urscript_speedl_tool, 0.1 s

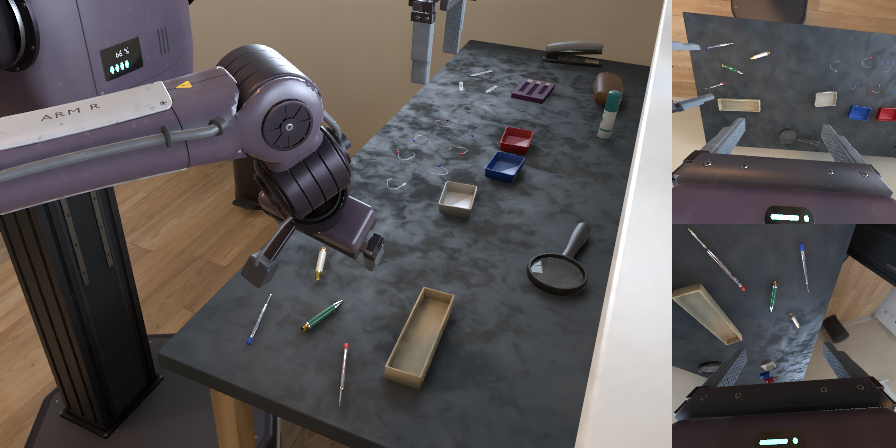R -8 420 587, 9 78 62, -87 -23 43, 110. L 128 261 753, 0 100 0, 44 0 90, 110. Camera 569, 0 56 83, 100 -1 0

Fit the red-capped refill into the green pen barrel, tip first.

speedl(in_tool([0.011, -0.026, 0.077, 0.05, 0.75, -0.58]), a=5) # right
rq_move(0) # right
speedl(in_tool([0.000, 0.000, 0.000, 0.00, 0.00, 0.00]), a=5) # left
rq_move(0) # left
